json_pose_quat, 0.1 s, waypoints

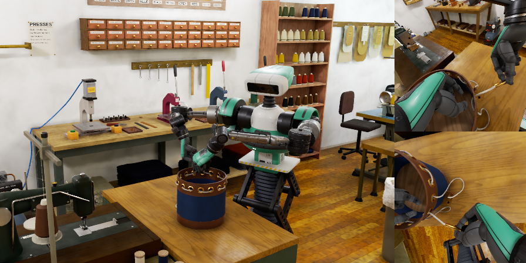R 377 -191 1056, -28 85 -45, 27 -38 -88, 0, tips 15 37 124, 16 55 126, 7 45 63, -11 42 56, -22 42 51. L 483 -111 1056, -40 -11 -91, -61 77 18, 8, tips 15 -30 125, 16 -63 125, 6 -44 75, -10 -40 66, -21 -39 59. Base. Camera 2010 835 1708, -81 -52 -25, -54 84 2
{"right": {"position": [0.377, -0.191, 1.056], "rotation": [0.521, -0.831, -0.192, 0.046], "gripper": 0.000, "thumb": [0.015, 0.037, 0.124], "index": [0.016, 0.055, 0.126], "middle": [0.007, 0.045, 0.063], "ring": [-0.011, 0.042, 0.056], "little": [-0.022, 0.042, 0.051]}, "left": {"position": [0.483, -0.111, 1.056], "rotation": [0.211, 0.336, -0.918, -0.019], "gripper": 0.008, "thumb": [0.015, -0.030, 0.125], "index": [0.016, -0.063, 0.125], "middle": [0.006, -0.044, 0.075], "ring": [-0.010, -0.040, 0.066], "little": [-0.021, -0.039, 0.059]}, "base": [0.000, 0.000, 0.000]}

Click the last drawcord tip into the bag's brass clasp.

{"right": {"position": [0.437, -0.149, 1.097], "rotation": [0.490, -0.833, -0.246, 0.072], "thumb": [0.016, 0.049, 0.120], "index": [0.018, 0.043, 0.121], "ring": [-0.010, 0.042, 0.056], "little": [-0.021, 0.041, 0.051]}, "left": {"position": [0.474, -0.115, 1.116], "rotation": [0.204, 0.401, -0.891, -0.052], "thumb": [0.016, -0.030, 0.125], "middle": [0.006, -0.044, 0.074], "ring": [-0.010, -0.041, 0.066], "little": [-0.022, -0.039, 0.059]}}
